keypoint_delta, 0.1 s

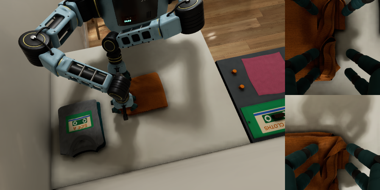R -110 714 210, -5 100 -2, -98 -5 -21, 43, tips 18 -30 131, 19 30 131, -19 30 131, -19 -29 131. L -139 706 323, 1 90 -44, -97 -10 -21, 42, tips 18 29 131, 19 -29 131, -19 -29 131, -19 29 131. Base. Camera 754, -4 93 35, 100 4 0

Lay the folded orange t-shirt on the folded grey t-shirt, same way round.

R492500498472503496482492498t500500500i500500500m500500500r500500500 L491500498486493497485501496t500500500i500501500m500500500r500501500 B500500500
